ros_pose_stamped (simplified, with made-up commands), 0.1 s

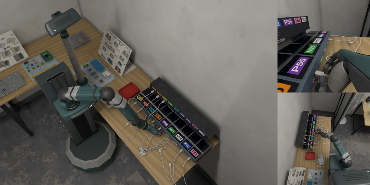R 576 450 26, 3 69 -72, 99 -11 -6, 10, tips 17 29 107, 18 65 108, 6 43 73. Base. Camera 1123 -144 1703, -46 34 -82, 63 78 -3
pose: {position: {x: 0.5760, y: 0.4504, z: 0.0259}, orientation: {x: -0.698, y: -0.612, z: -0.258, w: 0.268}}
gripper: {position: 0.0100}
thumb: {thumb_x: 0.0170, thumb_y: 0.0291, thumb_z: 0.1067}
index: {index_x: 0.0176, index_y: 0.0647, index_z: 0.1077}
middle: {middle_x: 0.0064, middle_y: 0.0434, middle_z: 0.0734}
base: {forward: 0.0000, left: 0.0000, turn_left: 0.000}

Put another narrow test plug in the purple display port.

pose: {position: {x: 0.5759, y: 0.4452, z: 0.0224}, orientation: {x: -0.698, y: -0.611, z: -0.259, w: 0.268}}
gripper: {position: 0.0105}
thumb: {thumb_x: 0.0170, thumb_y: 0.0290, thumb_z: 0.1067}
index: {index_x: 0.0176, index_y: 0.0644, index_z: 0.1076}
middle: {middle_x: 0.0064, middle_y: 0.0439, middle_z: 0.0734}
